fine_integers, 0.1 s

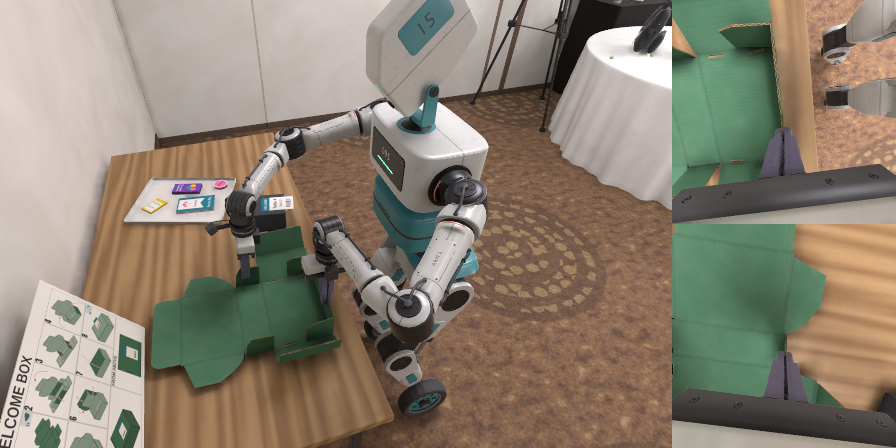R 568 -25 63, 10 0 -99, -2 -100 0, 2. L 365 143 61, 5 -1 -100, -100 -3 -5, 3. Base. Camera 559 839 953, -23 -73 -65, -95 31 0
56788,-2472,6309,31349,-309,1618,202,36539,14279,6123,-22292,21731,-662,333,0,0,0

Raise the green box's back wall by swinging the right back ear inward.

55370,-2453,6493,31288,-313,2993,0,36465,14337,5342,-22549,21568,-518,0,2,11,4
